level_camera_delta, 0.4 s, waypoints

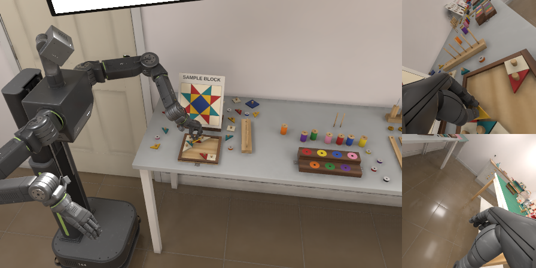R -389 980 678, 0 100 0, 93 0 -35, 81, tips 13 -10 103, 18 89 104, 3 90 105, -11 90 102, -24 88 86. L -36 1141 1315, 1 100 0, -94 1 -35, 3, tips 13 -29 105, 20 -42 106, 5 -48 106, -8 -35 50, -18 -34 46. Base. Camera 1200, -1 65 76, 100 1 0

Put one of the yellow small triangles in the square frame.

R500500500500500500500t500500500 L503521501500501501497t501494499i500498500m500505498l501500500 B500500500
